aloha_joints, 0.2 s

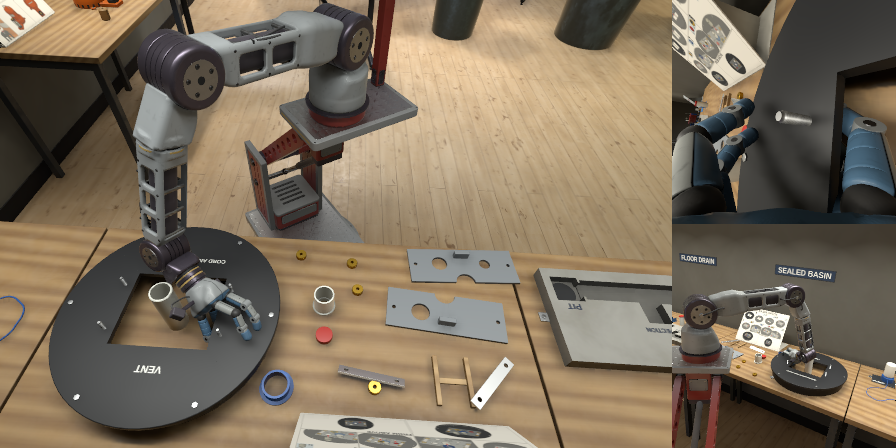R joints 72 75 87 81 62 -9, 570 -479 49, 83 27 -49, -25 -60 -76, 56, tips 18 -38 146, 18 34 146, -18 38 147, -18 -39 146. Torso joints 563. Base. Camera 968 -509 836, -55 36 -75, 52 85 3
[1.251, 1.305, 1.520, 1.408, 1.084, -0.161, 0.44, 0.018, -0.038, 0.146, 0.018, 0.034, 0.146, -0.018, 0.038, 0.147, -0.018, -0.039, 0.146, 0.563, 0.000, 0.000, 0.000]

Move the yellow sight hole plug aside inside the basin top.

[1.238, 1.280, 1.541, 1.421, 1.020, -0.097, 0.50, 0.018, -0.038, 0.146, 0.018, 0.041, 0.147, -0.018, 0.038, 0.147, -0.018, -0.038, 0.146, 0.564, 0.000, 0.000, -0.001]
